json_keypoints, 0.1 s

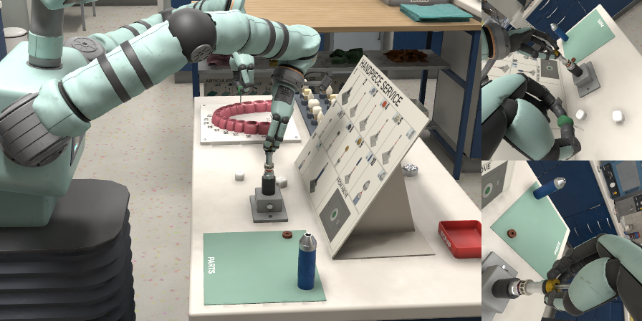R 500 -82 147, -30 7 -95, -22 -98 0, 12, tips 9 26 104, 21 48 105, 5 53 106. L 456 130 184, 0 0 -100, -34 94 0, 4, tips 15 -27 90, 16 -48 92, 5 -38 54. Base. Camera 367 -1280 642, 6 91 -40, 100 -6 0
{"right": {"points": [536.3, -90.1, 261.2, 503.5, -65.9, 147.2, 496.5, -97.4, 147.1], "thumb": [9.5, 25.6, 104.3], "index": [20.8, 48.1, 105.1], "middle": [5.4, 52.9, 106.0]}, "left": {"points": [455.4, 130.0, 304.4, 451.8, 140.7, 184.3, 459.8, 118.6, 184.4], "thumb": [14.9, -26.8, 90.1], "index": [15.7, -48.0, 91.5], "middle": [5.4, -37.8, 54.1]}, "base": [0.0, 0.0, 0.000]}

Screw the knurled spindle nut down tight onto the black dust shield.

{"right": {"points": [534.5, -89.5, 261.5, 501.9, -63.8, 147.6, 494.3, -98.5, 147.4], "thumb": [10.5, 23.6, 104.3], "index": [19.8, 50.3, 105.1], "middle": [5.4, 55.3, 106.0]}, "left": {"points": [454.6, 130.2, 304.6, 451.6, 139.2, 184.6, 458.5, 120.4, 184.7], "thumb": [15.3, -29.9, 89.1], "index": [16.0, -43.7, 89.2], "middle": [5.4, -37.3, 54.4]}}
